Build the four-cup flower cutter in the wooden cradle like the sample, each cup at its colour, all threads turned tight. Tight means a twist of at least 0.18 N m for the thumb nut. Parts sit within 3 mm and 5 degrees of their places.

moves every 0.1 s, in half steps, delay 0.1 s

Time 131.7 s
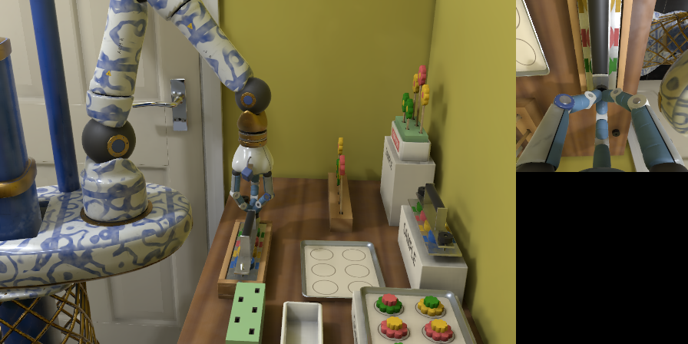C522 R498632524500600500418500558000t500492645i507504645m493504645e441513538

Rt500505497i492495495m508495495
Rt500512494i484491489m516491489
R500504500500508500500t500514492i482490487m518490487
R498504500500546500500
R500500500500500500500
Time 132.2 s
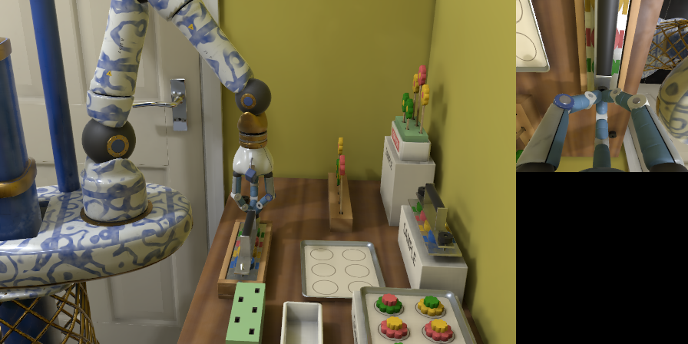C522 R498632524500600500417500556000t500493644i506503644m494503644e441513538

Rt500512493
hold
hold
hold
R500498500i484491488
R498492500t500509494i487492490m514493490
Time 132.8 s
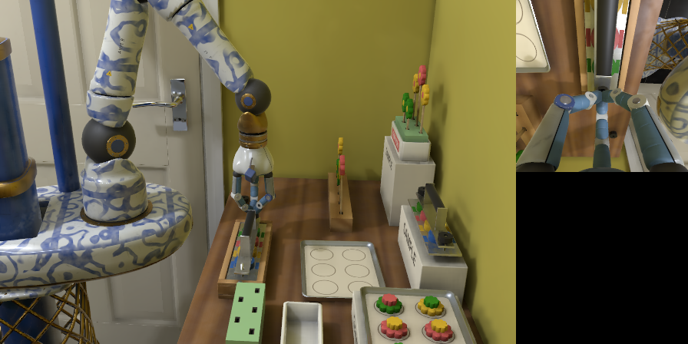C522 R498632524500600500417500556000t500493644i506503644m495503644e441513538

R498488500t500501499i496497497m504498497
R498490500t500493502i506503502m494504502
Rt500491502i509505503m491506503
hold
Rt500499501i502501502m499501502
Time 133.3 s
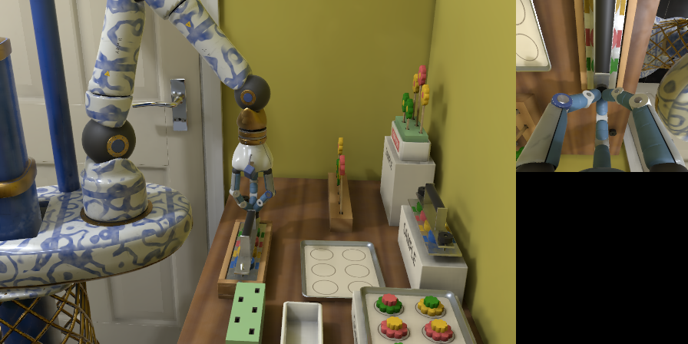C522 R498631524500600500417500556007t500488645i510505645m491505645e439512537

Rt500503499i496498498m505497498
Rt500518491i478487485m523487485
Rt500502500i498499500m502499500
Rt500506497i492496495m509495495
Rt500501500i497500499m503499499
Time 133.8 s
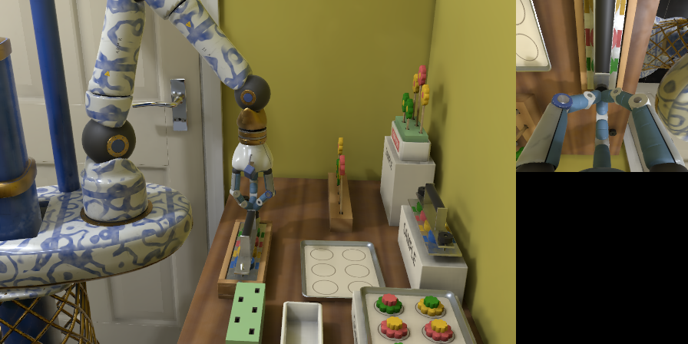C522 R498631524500600500417500556001t500490644i508503644m494504644e439512537

Rt500499502i502502502m497502502
Rt500498501i502502501m499501501
Rt500498502i503503503m497502503
Rt500504498i496498498m505497497
Rt500515492i481490488m519489487
Rt500501499i498499499m503498498
Rt500502499i497498498m504497498
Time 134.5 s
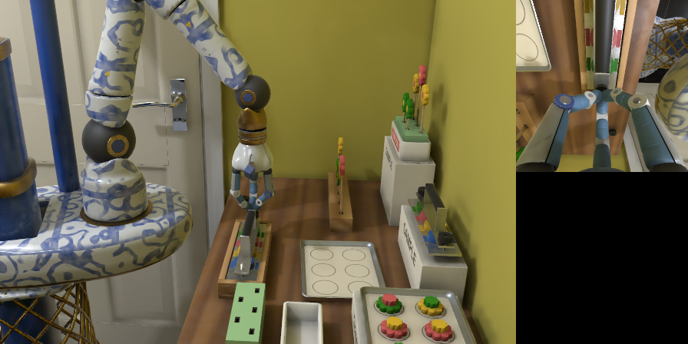C522 R498631524500600500417500556000t500492644i507503644m495503644e440512537

Rt500497502i503502502m496502502
Rt500499500i499500500m501500500
Rt500501500
Rt500507497i491495495m509495495
R500502500t500512494i485492490m515491490
R500510500t500498502i502502502m497502502
R500516500t500497502
R500512500
Rm497501501
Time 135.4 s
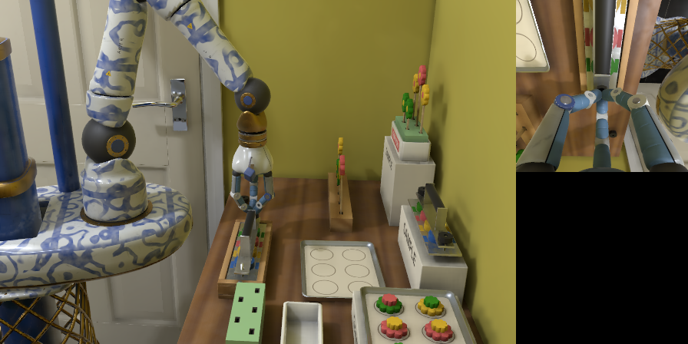C522 R498632524500600500417500556000t500492645i508504646m493504646e441512538

hold
Rt500497502m496502502
R500508500500506502500t500496502m498501501
R498508500500544502500
R498506500500584502500t500495502i502502501m497501501
R498506500500602502500i503502502m497501502
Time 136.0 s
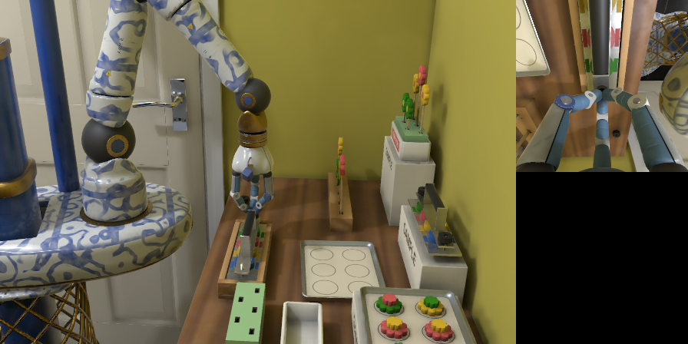C522 R498632524500600500425500566001t500492645i508504646m493505646e441513538

R500506500498606502500t500495503i502502502
R500506500498608502500t500494503m497501502
R500506500498608500500i502502502m496501502
R500506498500608500500t500494503i502503502
R500506498500608500500t500494503
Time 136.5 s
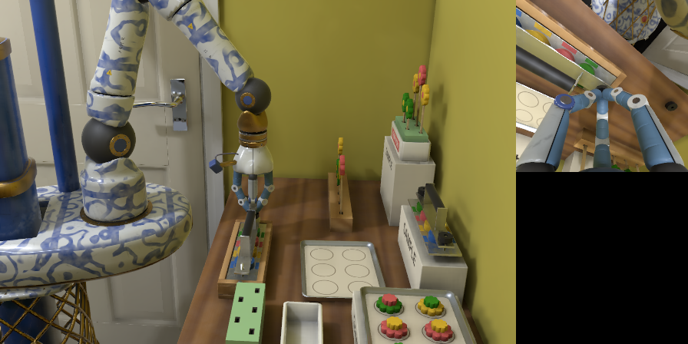C522 R498632524500600500511500599002t500491646i508504646m493505646e441513541

R500506498500608502500i503503502m495501502
R498506500498606502500t500494503
R498506500498606502500t500493503i503504502
R498506500500608500500
R498506500500608500500
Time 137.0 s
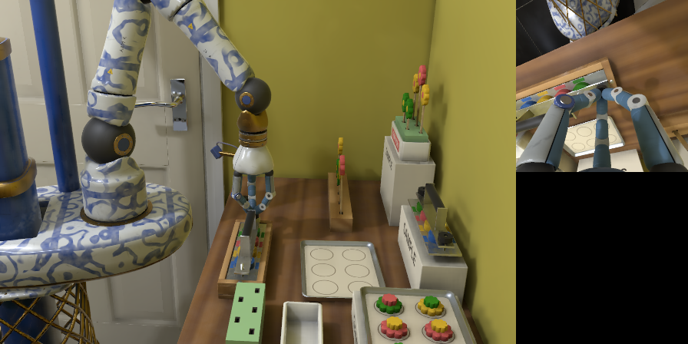C522 R498632524500600500589500546003t500490646i509504646m492505646e442514545

R498506500498608502500
R500506500498608502500i502504502m496501502
R500506500500608500500i502504501
R498506498500608500500i502505501
R498508500498608502500
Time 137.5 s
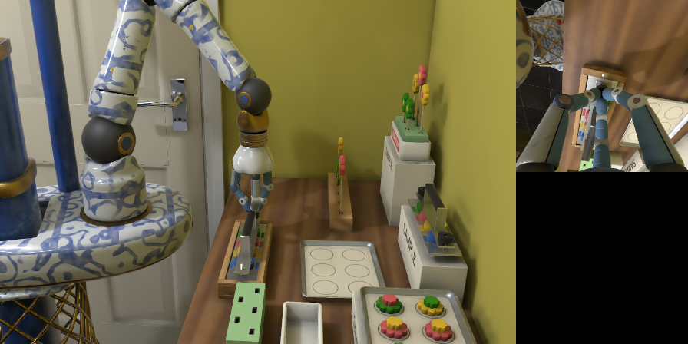C522 R498632524500600500588500452005t500489647i509505647m491505647e443516552

R498506500498608502500
R498506500498608500500
R498506500500608500500t500495502
R500506502500608500500i501501501
R500506500498606502500t500500499
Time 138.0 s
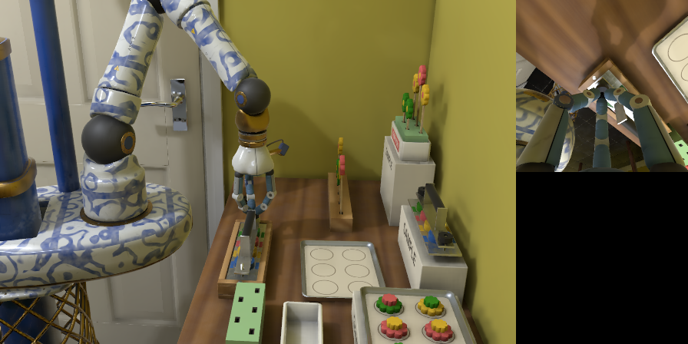C522 R498632524500600500509500400009t500486648i510507647m491505647e446521565

R500508500498608502500t500504498i501500501
R500506500500608502500t500505498
R500506502500608500500
R500506502498608500500
R500506500498608502500
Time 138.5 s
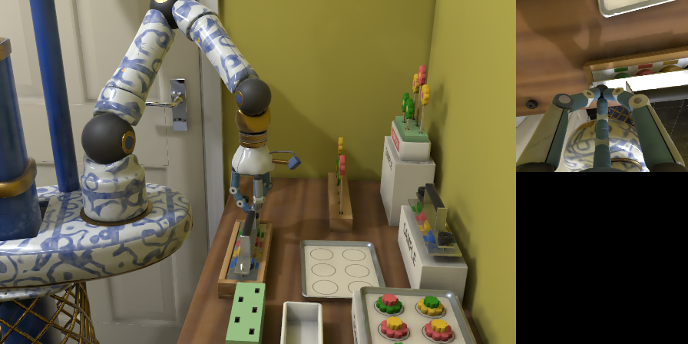C522 R498632524500600500423500436007t500488647i509506646m491506647e451532579

R500508500500608502500t500502499
R500508500500608500500
R500506500498608500500i501501501m496499501
R500506500498600502500t500503499
R500506500500564500500
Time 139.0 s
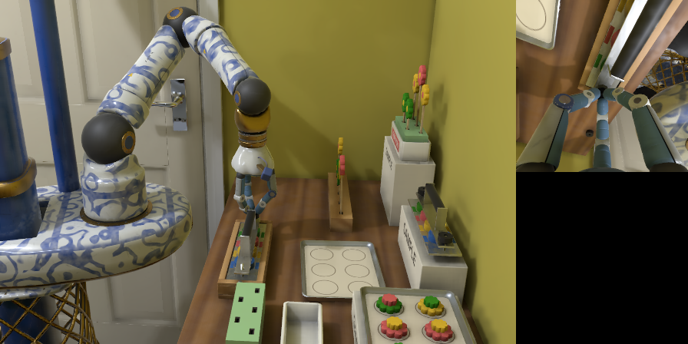C522 R498632524500600500404500530007t500488647i509506647m491506647e456545590

Rm497498501
Ri501500502
hold
R500500500500496500500
R502496500500472500500t500504498i502500501
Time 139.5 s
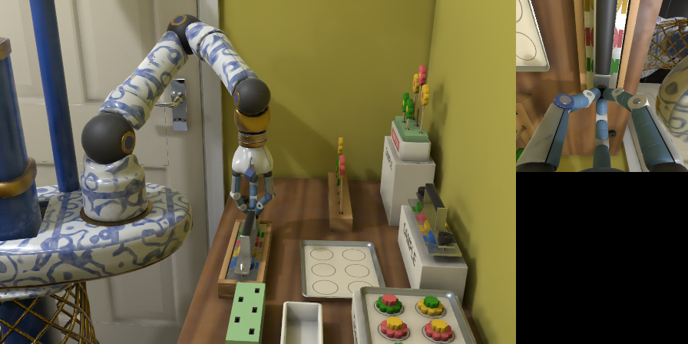C522 R497632524500600500416500554006t500488647i508506647m489505647e457548592

R500494502500444500500t500502499m501500500
R500494500502414500500t500499500m502501499
R500498500502392500500t500498501i500500499m503501499
R500500500500380498500
R498500500500378498500i499500499
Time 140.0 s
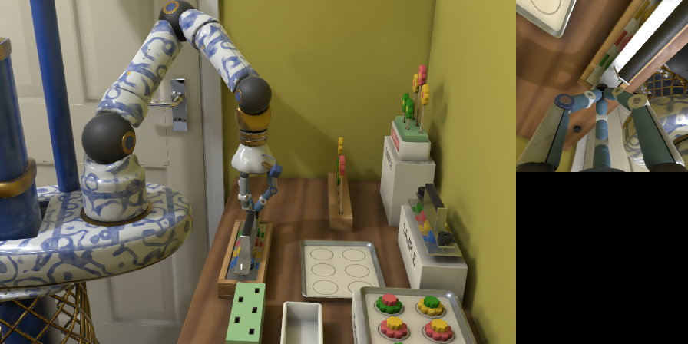C522 R498631524500600500401500487006t500490646i510506647m490505647e454539586

R498498500500380498500
R500498500502382500500e480452445
R500500500502380500500
R500500500502380498500
R500498500500380498500
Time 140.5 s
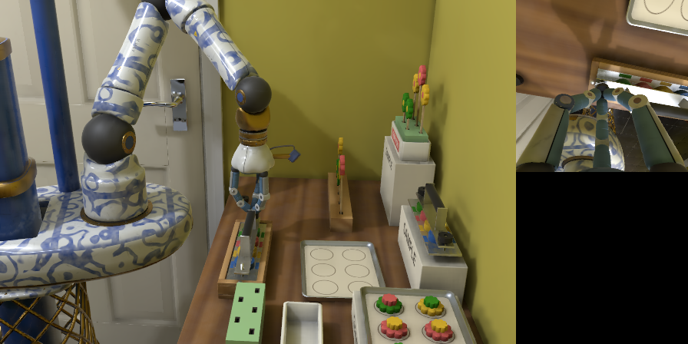C522 R498631524500600500468500405005t500490647i509506647m491505647e448525571

R500498500500380498500
R500500500502382500500
R500500498502380500500e489478441
R500498500500378500500
R500498500500382500500
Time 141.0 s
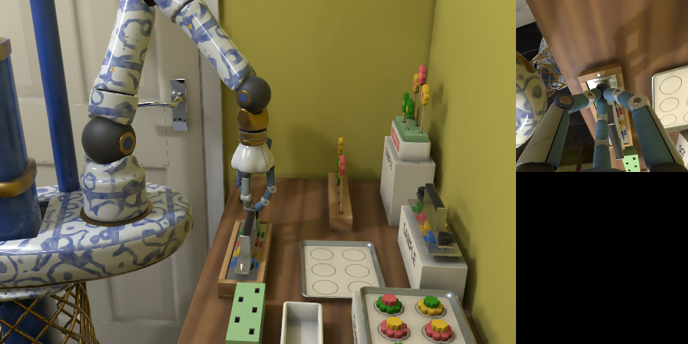C522 R498631524500600500572500430005t500490647i509506647m491505647e443516553

R500500500502382500500
R500500500502380500500
R500500500502378498500
R500498500502380498500
R500500498500380500500
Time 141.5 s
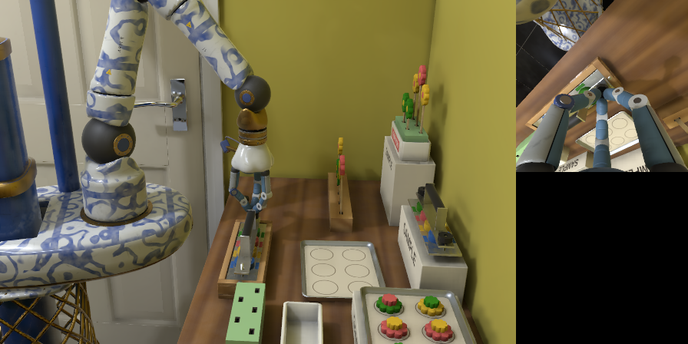C522 R498631524500600500594500534005t500490647i509506647m491505647e440513542

R500500500500382500500
R500500500500380500500
R500500500502380500500
R500500500502378500500e501500496
R500498500500380500500
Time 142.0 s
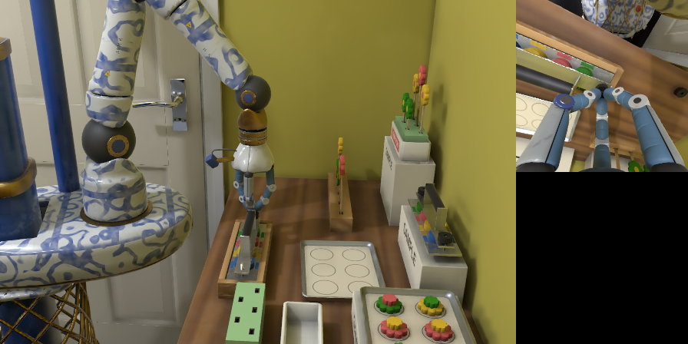C522 R498631524500600500522500597005t500490647i509506647m491505647e440512538

R500498500500380500500
R500502500502386500500
R500510500502414500500
R500514500500444498500
R500510500500474498500
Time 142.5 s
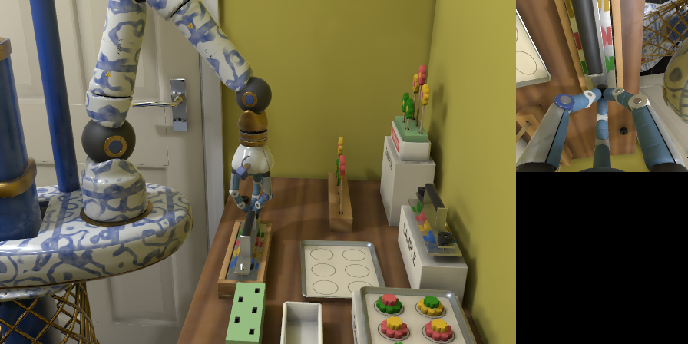C522 R498632524499600500426499567005t500490647i509506647m491505647e441512536

Ri500499500
R500506500
R500506500500500500500
hold
R500506500500508502500t500499500
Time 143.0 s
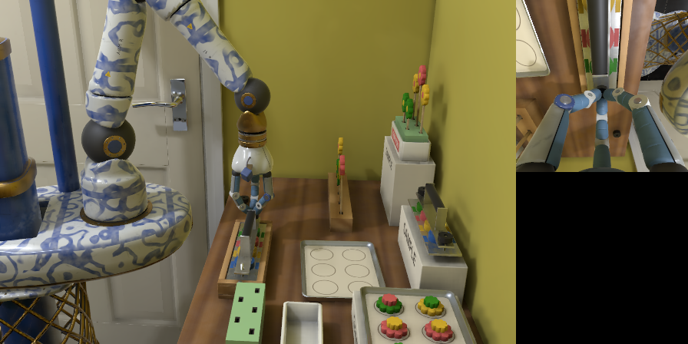C522 R498632524500600500421500561005t500490646i509506646m491505646e441512536

R500506500500544502500t500498501
R500506500500584500500i501498501
R500506500500606500500
R500506500500608502500m500499501
R500506500498608502500
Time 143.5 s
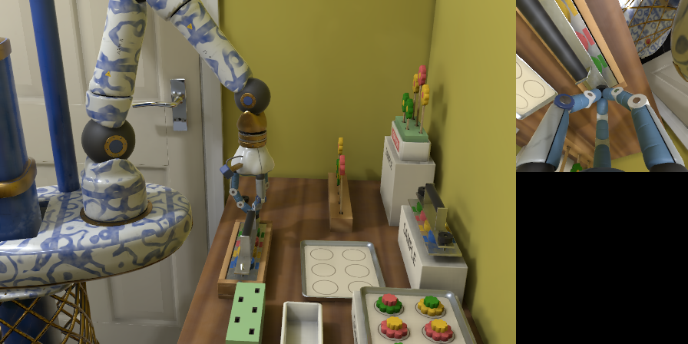C522 R498632524500600500469500595004t500490646i509504646m491506646e441513537

R500506500498608500500i500501500m499499501
R498508498498610500500t500498501
R498508498500610502500
R498506498500610502500i500502501
R498506498498610502500
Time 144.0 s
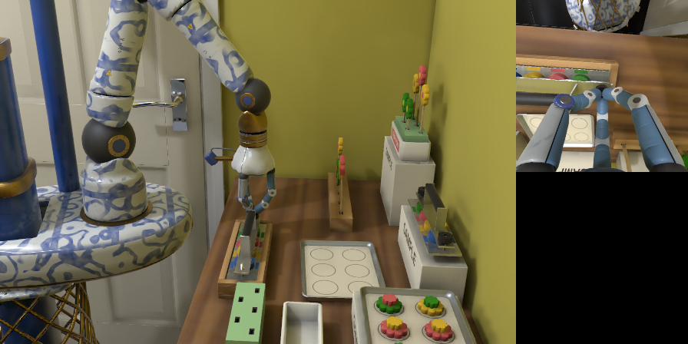C522 R498632524500600500562500579004t500490646i509504646m492506646e441513539

R498506500498608502500t500497501i500501500m498499501
R498506500500610502500m497499501
R498506498500610500500m497499501
R498506500498608502500
R498506500498610502500
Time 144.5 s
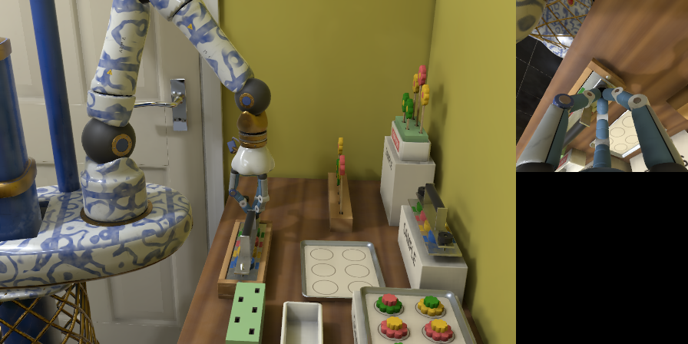C522 R498632524500600500600500492004t500489646i509505646m492506646e442513542

R498506500500610502500i500501500m496498501
R498506500500610500500i500502501
R498506500498608500500
R498506500498608502500i501502501m495499501
R498506500500610502500t500498502
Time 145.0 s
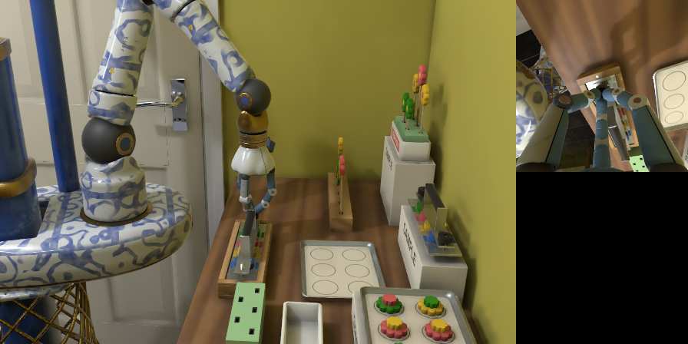C522 R498632524500600500549500413004t500489646i509505646m491504646e443515548

R498506500498610500500m496500502
R498506500498608500500
R500508500498610502500m498501501
R500508500498610502500i501501501m498501501
R500506500498610500500
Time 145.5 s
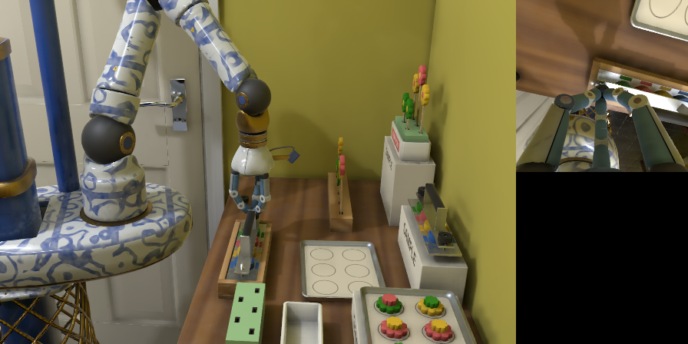C522 R498632524500600500464500407005t500490647i509506647m490504647e445519559

R500506500498600500500m499502501
R500506500498564500500
R500506500500526500500t500498501
Rm500502501
hold
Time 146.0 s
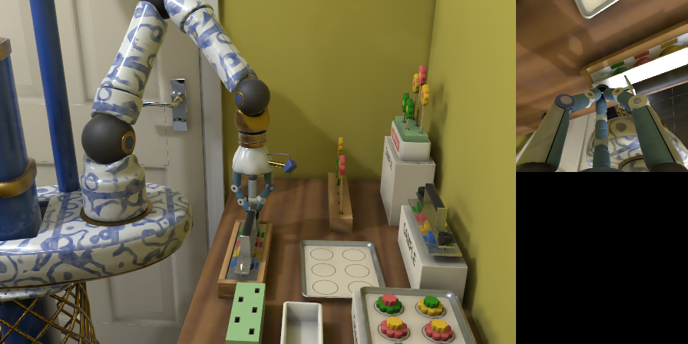C522 R498632524501600500413501450006t500490647i509506647m489504647e448524570

R500500500500496500500
R500496500498474502500t500497501i500500501
R500492498498446500500t500498500m501502500
R500492498500416500500t500500499i499499499
R500496498502396500500t500502499m501499499
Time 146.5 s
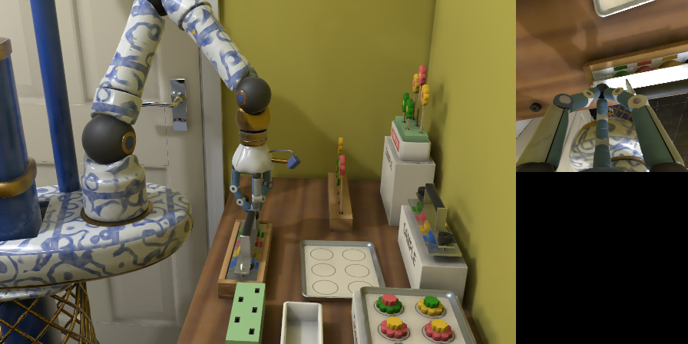C522 R498631524500600500430500428008t500487648i510506648m490506647e446522567

R502498500502386500500
R500500500502386498500
R500500500502386498500
R500498500500386500500
R500498500500384500500
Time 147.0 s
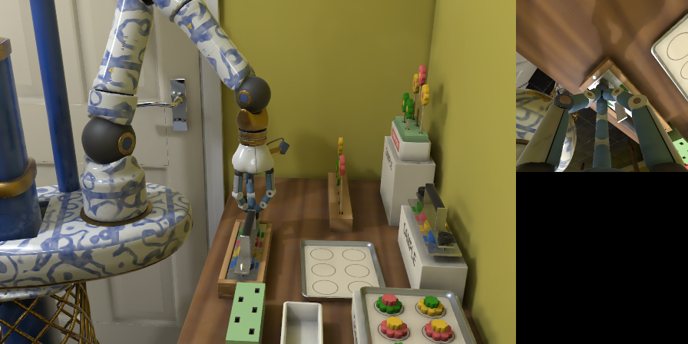C522 R498631524500600500528500404005t500489647i509505646m491505647e442515551

R500500500502386500500
R500500500502384500500
R500500500502384500500
R500500500502384500500
R500500500502384498500
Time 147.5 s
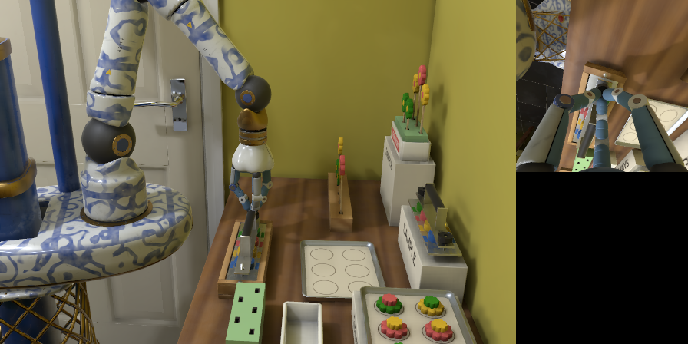C522 R498631524500600500598500478005t500489647i509505646m491505647e441513541

R500498500502386498500
R500498500500384500500
R500500500500384500500
R500500500500384500500
R500500498500386500500
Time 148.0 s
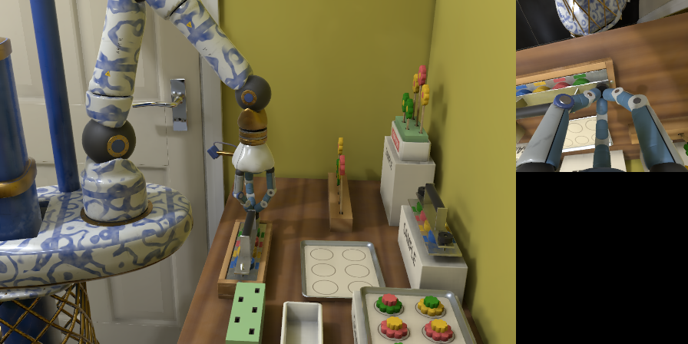C522 R498631524500600500566500575005t500489647i509505646m491505647e440512537

R500500500502384500500
R500500500502384500500
R500500500500384500500
R500500500500384500500
R500500500502390500500e500500502
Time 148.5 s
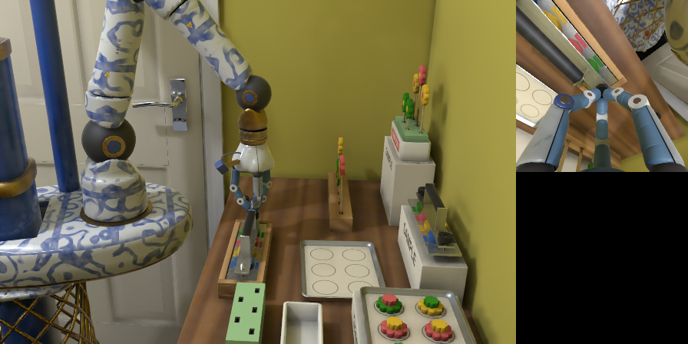C522 R498631524499600500466500594005t500489647i509505646m491505647e440512535

R500508500502414500500
R500516502500444498500
R500512500500474498500
R498504498500492500500
hold
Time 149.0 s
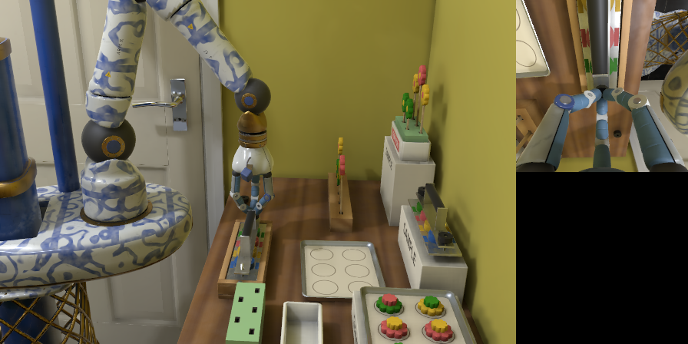C522 R498632524500600500421500561004t500490646i508505646m491505646e441512536

hold
R500506500500524500500
R500506500500566500500
R498506500500598502500t500498501
R498506500500608502500
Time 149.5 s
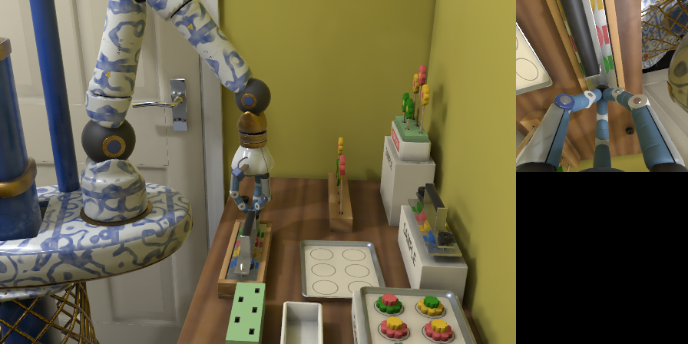C522 R498632524500600500442500582004t500490646i509505646m491505646e441512536

R498506500498610502500
R498506500498610502500i501501501m499500501
R498506500500610502500
R498506498500608500500
R498506500500608500500t500498501
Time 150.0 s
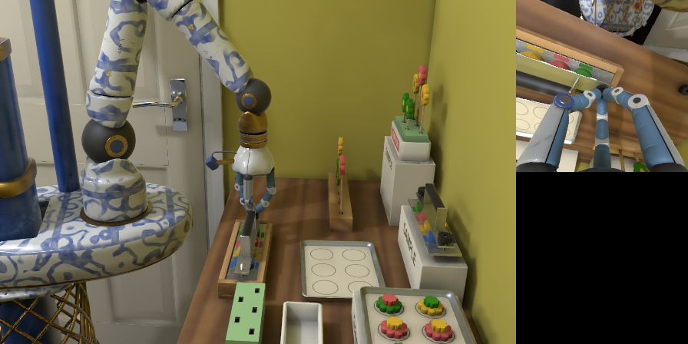C522 R498632524500600500537500593004t500490646i509505646m492505646e441513538

R498506500500608502500m498500501
R498506500500610502500
R498506500498610502500t500497502
R498506500498608502500
R498506500500608502500i501502501m497500501
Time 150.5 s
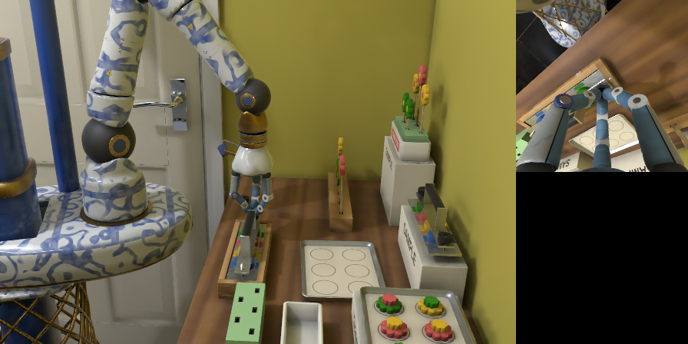C522 R498632524500600500598500522004t500490646i509505646m492505646e441513540

R498506500500610500500
R500506500498610500500
R500506500498608502500
R500506500500608500500
R498506500500608500500t500496501
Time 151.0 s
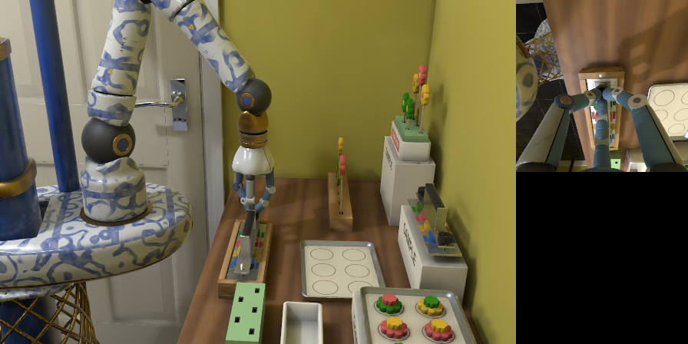C522 R498632524500600500572500430004t500490647i509505646m491505646e442514544

R498506500498608500500
R500506500498610502500
R500506500498608502500m497500502
R498506500500610500500i501503502
R498506500500608500500
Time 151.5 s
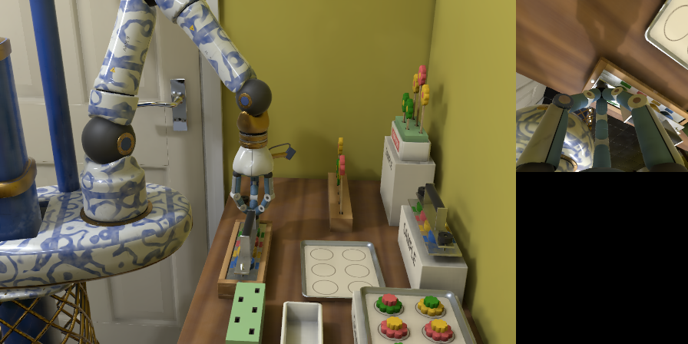C522 R498632524500600500483500402005t500489646i509504646m491505646e444516551

R500508500498610502500
R500508502498610502500i501504501
R500506502498586500500t500499501m497501501
R500506500500544500500i502504501
Ri502504501m497501501
